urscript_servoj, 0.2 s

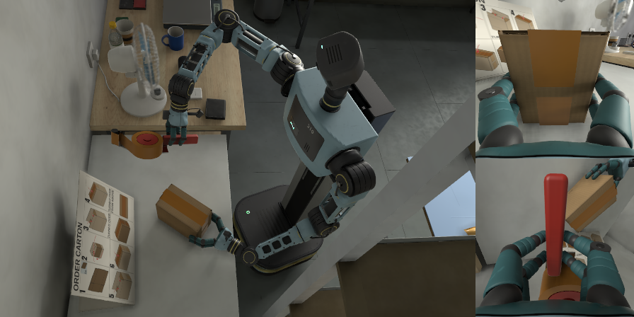R joints 108 63 -111 109 99 -59 -40, 509 -206 283, 25 32 -91, 7 94 35, 15, tips 19 -15 130, 19 16 130, -19 15 130, -19 -16 131. L joints 0 4 -4 66 113 -55 -30, 499 63 60, 60 -80 0, -80 -60 0, 106, tips 19 59 131, 19 -62 131, -19 -62 131, -19 60 131. Torso joints 757. Base. Camera 720 565 1489, -28 -44 -85, -92 39 10
servoj([1.8813, 1.0928, -1.9336, 1.9047, 1.7325, -1.0296, -0.6944]) # right
rq_move(222) # right
set_thumb([0.019, -0.015, 0.130]) # right
set_index([0.019, 0.016, 0.130]) # right
set_middle([-0.019, 0.015, 0.130]) # right
set_ring([-0.019, -0.016, 0.131]) # right
servoj([0.0074, 0.0654, -0.0785, 1.1453, 1.9662, -0.9529, -0.5280]) # left
rq_move(14) # left
set_thumb([0.019, 0.059, 0.131]) # left
set_index([0.019, -0.062, 0.131]) # left
set_middle([-0.019, -0.062, 0.131]) # left
set_ring([-0.019, 0.060, 0.131]) # left
set_torso([0.757])
set_base([0.000, 0.000, 0.0000])

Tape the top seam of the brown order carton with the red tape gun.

servoj([1.8023, 1.0874, -1.9903, 1.8750, 1.6511, -1.0273, -0.6931]) # right
rq_move(255) # right
set_thumb([0.019, 0.016, 0.112]) # right
set_index([0.019, -0.027, 0.100]) # right
set_middle([-0.019, -0.026, 0.099]) # right
set_ring([-0.019, 0.031, 0.091]) # right
servoj([0.0134, 0.0624, -0.0761, 1.1282, 1.9693, -0.9585, -0.5400]) # left
rq_move(48) # left
set_thumb([0.019, 0.046, 0.134]) # left
set_index([0.019, -0.044, 0.135]) # left
set_middle([-0.019, -0.042, 0.135]) # left
set_ring([-0.019, 0.043, 0.134]) # left
set_torso([0.760])
set_base([0.000, 0.000, 0.0002])
